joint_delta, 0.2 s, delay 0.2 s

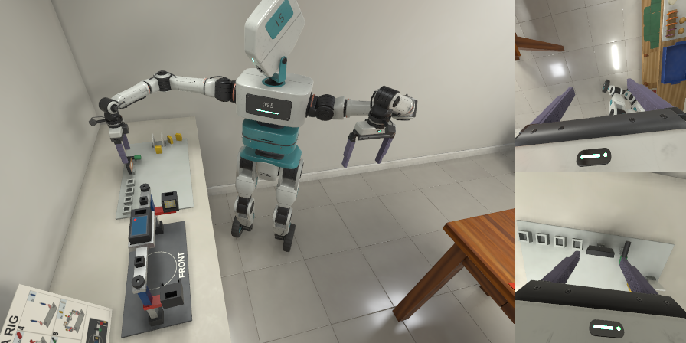R joints 103 89 -104 76 -90 89 -134, 361 -641 138, 0 0 -100, -86 -51 0, 99. L joints 168 79 -135 111 -66 115 -119, 316 415 348, 0 0 -100, 48 -88 0, 128. Torso joints 398. Base. Camera 1191 236 989, -72 -18 -67, -28 96 4

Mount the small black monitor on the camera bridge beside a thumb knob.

R493499496499501489501500
